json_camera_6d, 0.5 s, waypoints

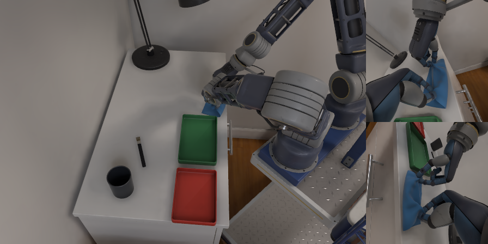R 138 -128 1120, -14 46 88, -88 35 -32, 0, tips 12 34 103, 14 47 104, 5 37 53, -8 36 47. L 119 -62 1064, 22 59 78, 38 68 -63, 0, tips 13 -32 103, 14 -45 104, 5 -38 53, -8 -36 47. Camera 806, 0 -65 -76
{"right": {"position": [0.138, -0.128, 1.120], "rotation": [0.457, 0.816, -0.354, -0.878, 0.352, -0.325], "gripper": 0.000, "thumb": [0.012, 0.034, 0.103], "index": [0.014, 0.047, 0.104], "middle": [0.005, 0.037, 0.053], "ring": [-0.008, 0.036, 0.047]}, "left": {"position": [0.119, -0.062, 1.064], "rotation": [0.897, -0.436, 0.074, 0.381, 0.679, -0.627], "gripper": 0.000, "thumb": [0.013, -0.032, 0.103], "index": [0.014, -0.045, 0.104], "middle": [0.005, -0.038, 0.053], "ring": [-0.008, -0.036, 0.047]}}

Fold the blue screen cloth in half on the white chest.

{"right": {"position": [0.120, -0.127, 1.125], "rotation": [0.454, 0.818, -0.354, -0.879, 0.347, -0.326], "gripper": 0.000, "thumb": [0.013, 0.038, 0.102], "index": [0.015, 0.043, 0.103], "middle": [0.005, 0.038, 0.053], "ring": [-0.008, 0.036, 0.047]}, "left": {"position": [0.101, -0.062, 1.070], "rotation": [0.888, -0.427, 0.172, 0.445, 0.699, -0.560], "gripper": 0.000, "thumb": [0.014, -0.036, 0.102], "index": [0.015, -0.042, 0.103], "middle": [0.005, -0.037, 0.053], "ring": [-0.008, -0.036, 0.047]}}
